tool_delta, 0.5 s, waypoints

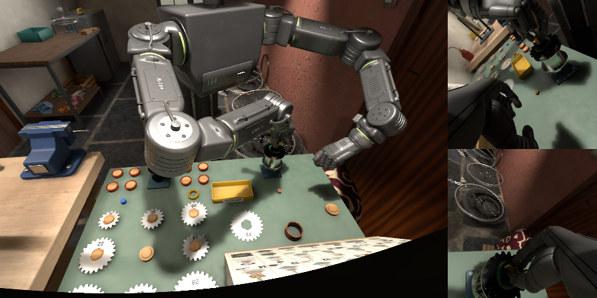R 180 453 549, 0 100 0, 60 0 80, 11, tips 11 25 105, 20 47 105, 6 50 106, -8 36 47, -18 35 43. L 322 474 450, 0 100 0, 99 0 12, 19, tips 14 -18 91, 14 -61 92, 5 -36 62, -9 -33 55, -18 -33 50. Base. Camera 1404, 0 66 75, 100 0 0

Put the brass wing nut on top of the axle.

R500500500500500502513t502494500i500510500m500507499r500499501l500499501 L500500500500500500499t500500500i500500500m500500500r500500500l500500499 B500500500
